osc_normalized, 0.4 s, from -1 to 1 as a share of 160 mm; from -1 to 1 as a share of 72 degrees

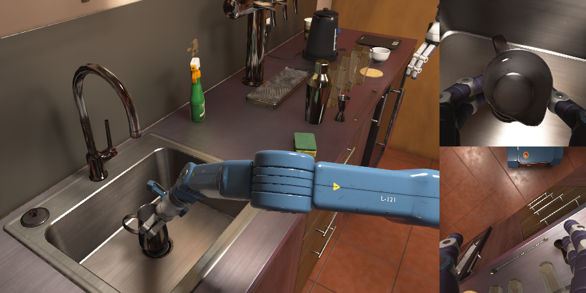R 547 -224 1132, 0 0 -100, 0 100 0, 126, tips 0 -75 146, 12 74 147, -12 74 147. L 545 688 837, 42 43 -80, 71 -71 0, 66, tips 0 46 145, 12 -38 147, -12 -36 146. Camera -187 785 1566, 77 -31 -56, -38 -92 -1

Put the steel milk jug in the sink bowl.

[0.000, 0.000, 0.000, 0.000, 0.000, 0.000, -1.00, 0.000, 0.000, 0.000, 0.000, 0.000, 0.000, 0.000, 0.000, 0.000, -0.012, 0.014, -0.085, 0.000, 0.000, 0.000, 0.19, 0.000, 0.000, 0.000, 0.000, 0.000, 0.000, 0.000, 0.000, 0.000]
